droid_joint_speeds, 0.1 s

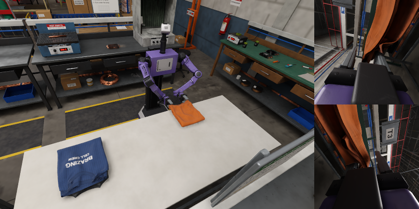R joints 84 10 34 102 -145 -139 105, 521 -88 849, 99 1 15, -15 0 99, 55. L joints 57 34 66 104 -88 114 172, 518 109 850, 99 1 16, 16 0 -99, 58. Torso joints 730. Base. Camera 1482 -774 1909, -65 35 -67, 41 91 7

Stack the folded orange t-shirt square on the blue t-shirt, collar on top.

[0.07, -0.02, -0.03, 0.10, 0.06, 0.14, -0.07, 0.49, 0.03, 0.03, -0.01, 0.10, 0.20, -0.09, -0.02, 0.49, 0.000, 0.000, 0.000, 0.00]
